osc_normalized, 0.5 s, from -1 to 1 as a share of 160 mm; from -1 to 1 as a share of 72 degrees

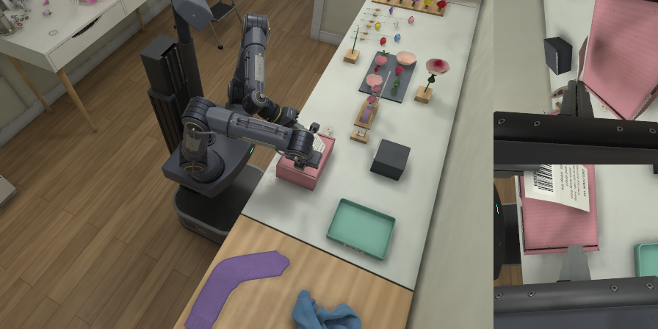R 488 -111 156, 0 41 -91, 100 2 1, 0. L 439 -1 180, 77 26 -58, -60 0 -80, 0. Base. Camera 668 -806 1117, -30 50 -81, 88 46 -4

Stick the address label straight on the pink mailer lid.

[0.037, 0.428, -0.176, 0.000, -0.004, -0.009, 0.99, -0.105, 0.000, -0.239, 0.000, 0.000, 0.000, 1.00, 0.000, 0.000, 0.000]
